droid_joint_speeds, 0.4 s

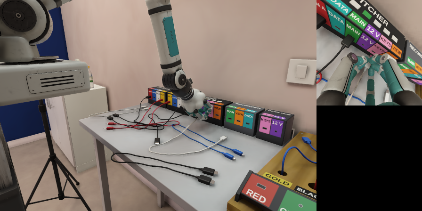R joints 17 50 117 -21 -35 114, 649 -131 63, 73 -2 -68, -23 -95 -22, 15, tips 0 -14 145, 12 -4 144, 7 11 144, -7 19 146, -14 -10 146. Torso joints 807. Base. Camera -31 -608 350, 62 72 -29, 75 -66 -3

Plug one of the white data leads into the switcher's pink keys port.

[0.00, 0.02, -0.05, -0.06, 0.00, 0.11, 1.00, 0.000, 0.011, -0.006, -0.016, 0.005, -0.008, -0.008, -0.013, -0.008, 0.009, -0.012, -0.007, 0.015, 0.007, -0.007, 0.000, 0.000, 0.000, 0.000]
